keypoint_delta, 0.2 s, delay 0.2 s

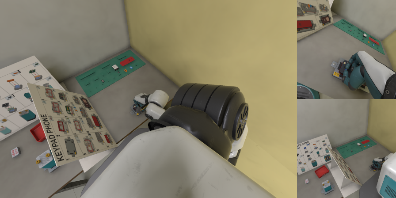R -61 656 314, -16 98 -13, -64 0 77, 0, tips 18 34 107, 19 54 108, 6 44 68, -10 42 60, -21 41 55. Base. Head -50 60. Camera 684, 0 87 50, 100 0 0

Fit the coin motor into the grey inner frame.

R499507502500500498500500498t501503498i501497498m500500500r500500500l500500500 B500500500 E500500
